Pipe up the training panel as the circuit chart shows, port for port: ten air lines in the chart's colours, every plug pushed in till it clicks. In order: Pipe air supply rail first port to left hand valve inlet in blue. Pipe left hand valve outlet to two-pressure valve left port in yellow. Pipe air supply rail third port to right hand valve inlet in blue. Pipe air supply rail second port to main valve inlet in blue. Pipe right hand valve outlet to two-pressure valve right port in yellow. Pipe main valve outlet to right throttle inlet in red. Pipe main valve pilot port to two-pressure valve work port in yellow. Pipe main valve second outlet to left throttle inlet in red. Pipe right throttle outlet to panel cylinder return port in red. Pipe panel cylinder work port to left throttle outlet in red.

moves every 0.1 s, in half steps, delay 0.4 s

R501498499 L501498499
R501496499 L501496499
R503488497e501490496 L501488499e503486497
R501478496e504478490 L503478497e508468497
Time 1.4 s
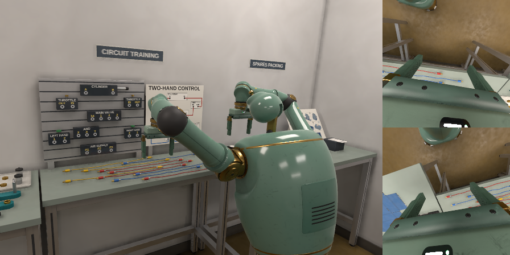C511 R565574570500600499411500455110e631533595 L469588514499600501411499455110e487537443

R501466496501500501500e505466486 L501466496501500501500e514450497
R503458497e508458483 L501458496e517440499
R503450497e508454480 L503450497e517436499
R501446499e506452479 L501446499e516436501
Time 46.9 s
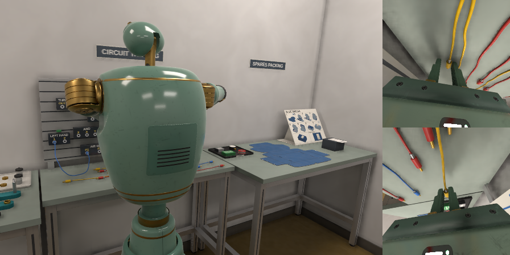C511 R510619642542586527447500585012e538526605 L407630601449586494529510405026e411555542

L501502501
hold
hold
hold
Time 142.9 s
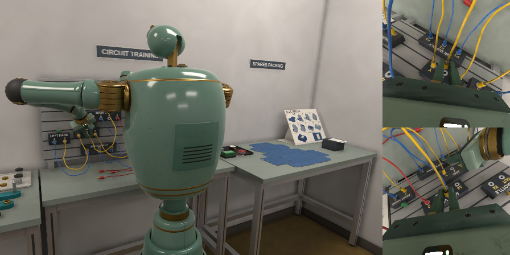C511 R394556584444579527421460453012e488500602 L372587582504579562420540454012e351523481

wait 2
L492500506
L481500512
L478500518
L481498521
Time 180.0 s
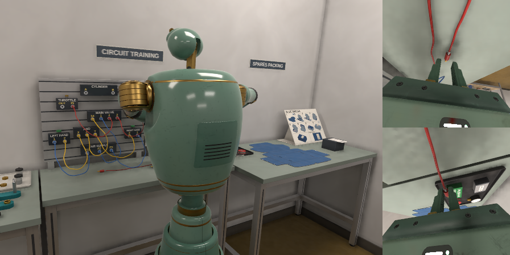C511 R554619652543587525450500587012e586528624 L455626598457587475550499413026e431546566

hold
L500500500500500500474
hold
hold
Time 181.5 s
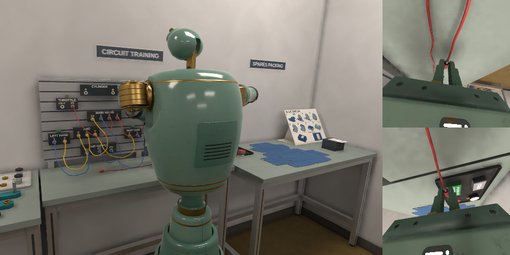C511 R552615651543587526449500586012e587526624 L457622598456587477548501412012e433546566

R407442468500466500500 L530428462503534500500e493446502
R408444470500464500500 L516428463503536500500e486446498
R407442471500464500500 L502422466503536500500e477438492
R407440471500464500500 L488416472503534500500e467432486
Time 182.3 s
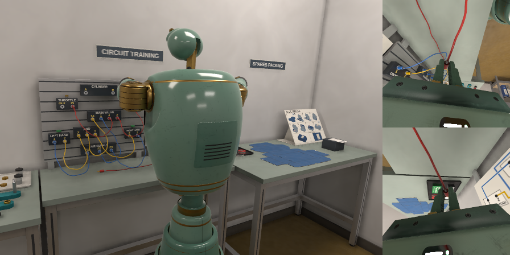C511 R518590640528586542417500555012e567511629 L465585586453588503505506400012e424516567

R408440470500462500500 L444410489503536500500
R405442467500462500500 L439416495503536500500e426448426
R404448466500462500500 L435424503504536498500
R404452463500462500500 L431434507504534498500
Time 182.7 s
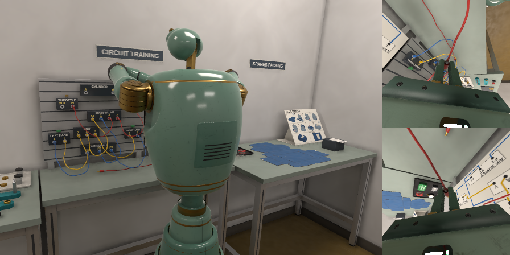C511 R502578635518586548406500534012e558504629 L457567582455588516483510402012e415504561

R402456459500462500500 L428440513506536500500
R402458456499464501500 L427448517506536500500
R402462456499464501500 L423454521506536500500
R401464454501464501500e438494478 L419458526506536500500
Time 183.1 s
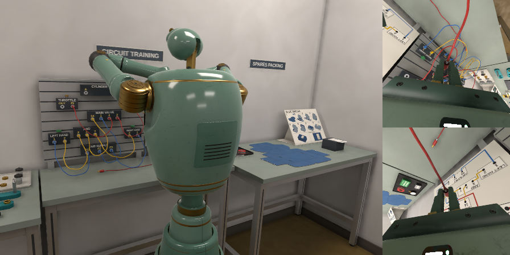C511 R479565627503586551400501503012e541495626 L443549582464588531455513412012e395491540

R399468456501464501500 L416462529506536500500
R399470459500464500500 L416464532506536500500
R403474470500466500500 L418468539504534498500
R410476482501470501500 L424474544504530498500
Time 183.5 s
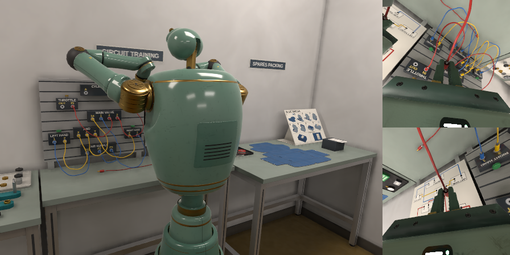C511 R461558619491586550402501480012e531492622 L429540586473586542436516425012e385491525

R429486503500478503500 L439484542504520501500
R450492516499486501500 L456492539503512503500
R474498517 L476498526
R490500510 L492498512
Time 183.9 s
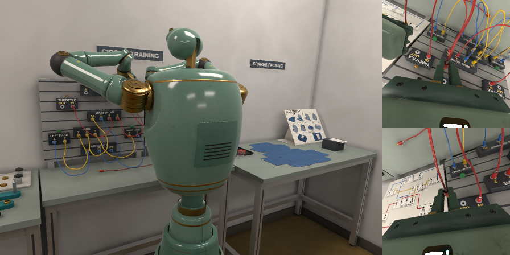C511 R438552611478586546411502454012e515491614 L409532594487585551418520446012e375499508

R500500503501500501500
hold
L503500500
hold
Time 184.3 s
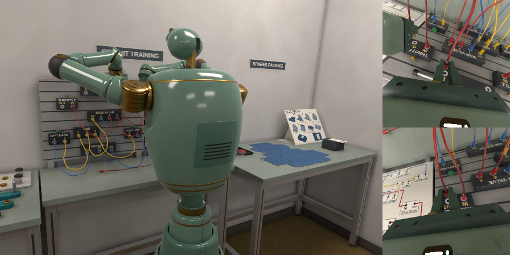C511 R431551613475587543414501449012e512493613 L402531600489584553415519451012e375500509

hold
hold
hold
hold
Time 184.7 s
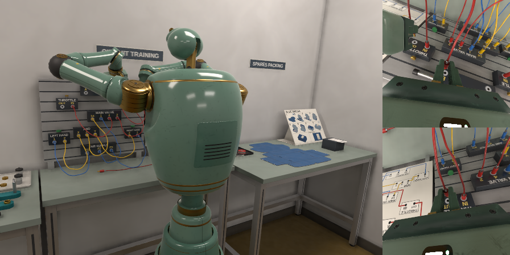C511 R431551614475586544414501449012e512493613 L403531600489584553415519451012e375500509

hold
hold
hold
hold
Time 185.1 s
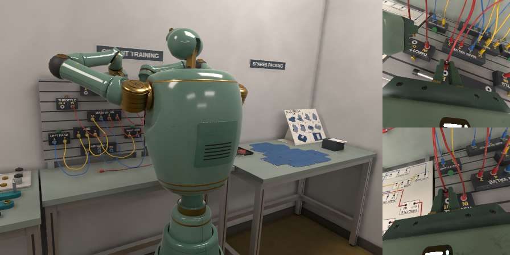C511 R431551614475586544414501449012e512493613 L403531600489584553415519451012e375500509

R499498510 L493498505
R497496521 L485496510
R494496527 L482498516
R493496526 L482498519
R492498520 L487498518
R492498514 L492498514
R496498507 L495498509
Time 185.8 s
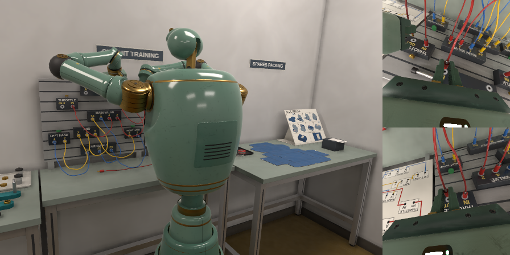C511 R430551616475586544414501449012e512493614 L400531601489584553415519451012e375500509

R497498506
hold
hold
hold
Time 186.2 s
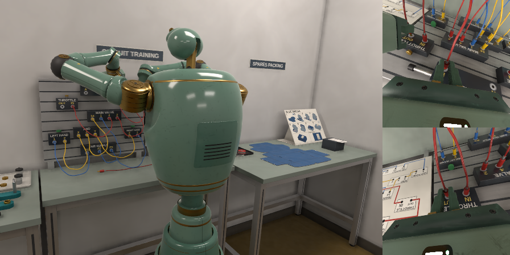C511 R428550620475586544414501449012e512494614 L398531604489585552415519451012e376500511

R495498512 L493500513
R489498520503500503500 L489500520
R486500527 L487500526504500501500
R484500532506500503500 L483500530
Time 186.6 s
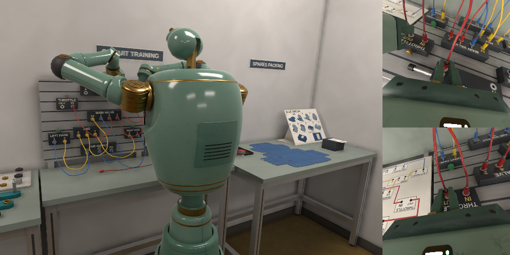C511 R428550620475586543414501449012e512494614 L398531605489585552415519451012e376500512

R484500532 L483500530
hold
R487500523
hold
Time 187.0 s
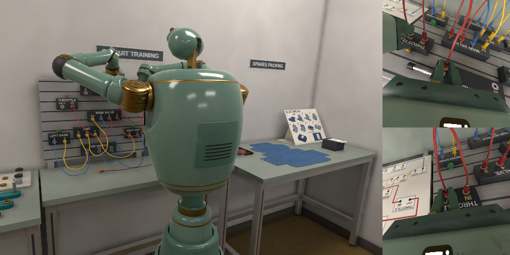C511 R427550622475586543414501449012e511495614 L397531606489585552415520451012e376500513

hold
R495500512 L495500512
R501500501 L501500501
R503500500 L501500499
R503500500501500501514 L503500500501500501514
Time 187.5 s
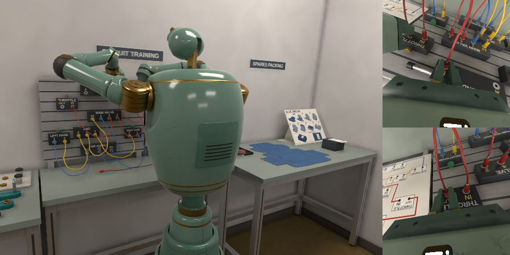C511 R427550622475586544414502449012e510495613 L397531606490585552415520451012e376500514

L503500500501500501500
hold
hold
R501498496 L500496497
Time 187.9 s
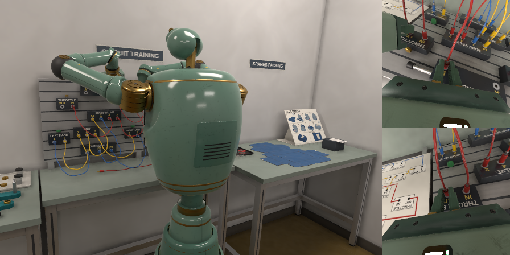C511 R427550622474585545414501448012e511494614 L397531606489584553415520451012e376500512

R507490490 L502490489
R514480485500504500500 L503478479500498500500
R526460483500512500500e514478497 L496460458497488500500
R538444489499520501500 L481444441497480500500
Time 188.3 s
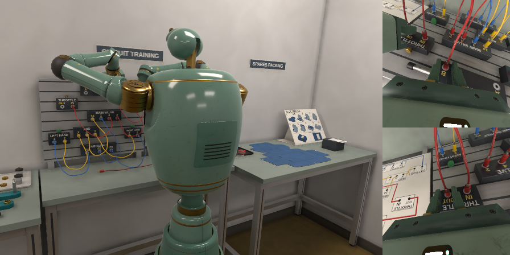C511 R427550623474585545414501449026e512494614 L397531606488584554415520451026e376501512

R544440503499530501500 L465438438497472500500
R543444518499536499500 L451442441494466500500
R542462528499538499500 L454458447493462502500
R544482529499538501500 L464478450493462502500
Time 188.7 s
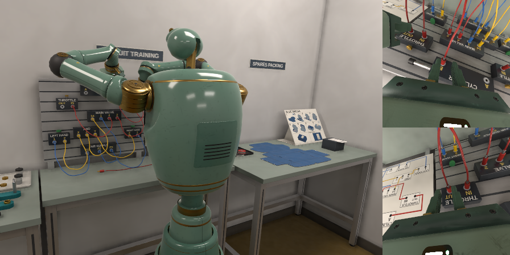C511 R432543620477585547411500455026e514490613 L396524599485584552419519445026e376497506

R548504525499534501500 L485500454493460502500
R549522521500532500500 L502518453493460502500
R550538516500530500500 L517534453494460503500
R550550514500528500500 L525544452496462502500
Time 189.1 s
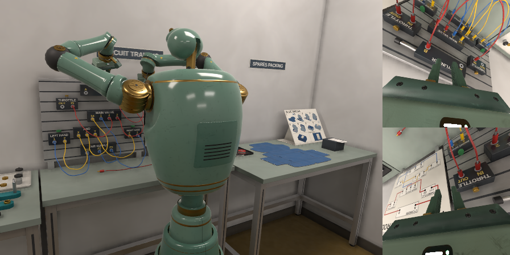C511 R440535624488586550403500477026e517484611 L387515588474585545433517428026e377493501

R551560509500528500500 L534554452494462500500
R553566508499526499500 L542560452493460499500
R553570508499524499500 L546566453492460500500
R553576508500524500500 L551570454493462502500
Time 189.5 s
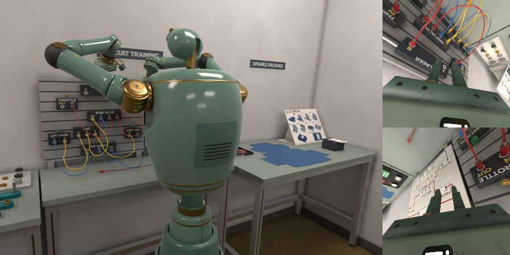C511 R450541628499586551400500500026e520484613 L388520578462587532456514411026e377490499

R553582505500524500500e512548528 L555576453494462500500
R554586504500524500500 L558580452494462500500
R552588502500526500500 L558586452494462500500
R552590502500526500500 L553590454494464500500
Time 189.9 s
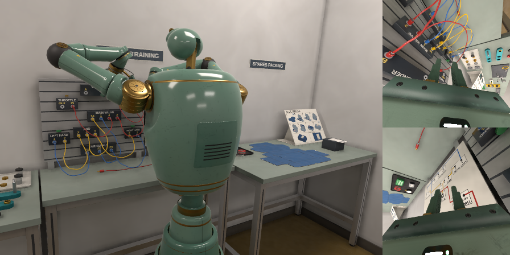C511 R461555630509586550402500519026e524489618 L397533569454587517483510402026e378490502

R550588499500526500500 L546594456494466500500
R547588500500528500500 L541596459494466497500
R545588498499530501500 L532602462496468499500
R542588498499530501500e509570514 L521604465496472499500
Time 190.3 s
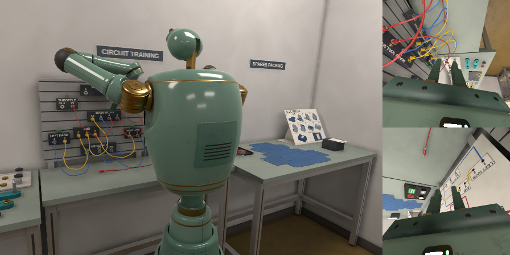C511 R472574631518586548407500536026e527500624 L409551559451587500510506401026e379494513

R538584497500532500500 L512608470497476500500
R532580494500532500500 L500608473499480499500e496562510
R527574492500532500500 L491608478499484499500
R524570492499532501500 L481604482499486499500
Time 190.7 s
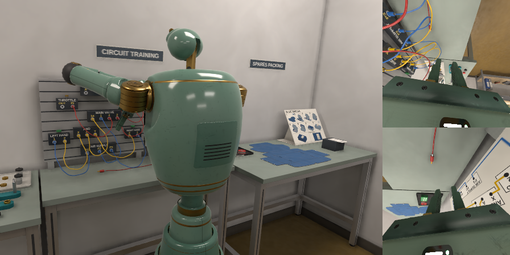C511 R482592631528586542417500555026e528511627 L416572551453587486533502406026e379506526

R518566492499532501500 L473604488499490499500
R512558492499530501500 L467598491500494500500
R508546491501524501500 L467582494500496500500
R507532493501518501500 L473560497
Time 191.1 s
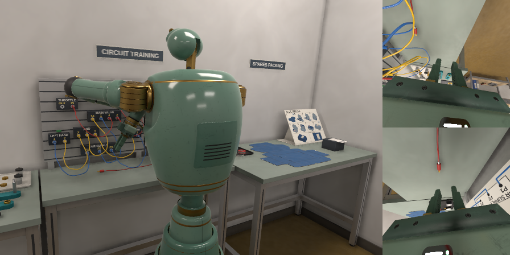C511 R488609630537586534432500573026e529525628 L416595546455587477546500411026e379521530

R504518496500510500500 L484534499
R501508499499504501500 L493514499
hold
L500500500
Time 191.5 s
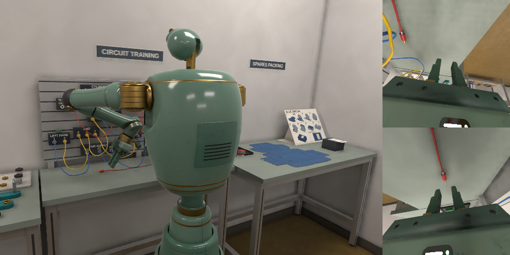C511 R491620628543586526448500585026e528535627 L409614544457586474551499414026e378533526

hold
hold
R496510499
R494522497501498499500
